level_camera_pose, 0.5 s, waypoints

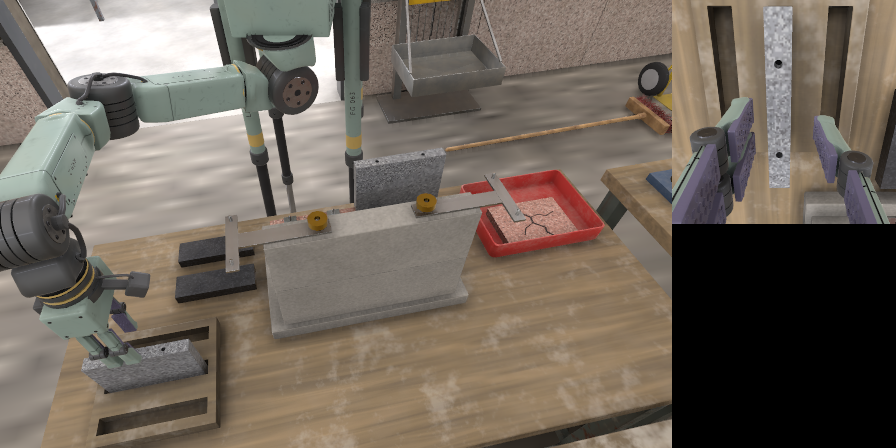R -333 548 265, 0 100 0, -18 0 98, 42. Base. Camera 711, -3 75 66, 100 4 0
R417637316500600500482500598042 B500500500

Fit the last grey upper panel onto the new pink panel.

R417654315500600500481500598042
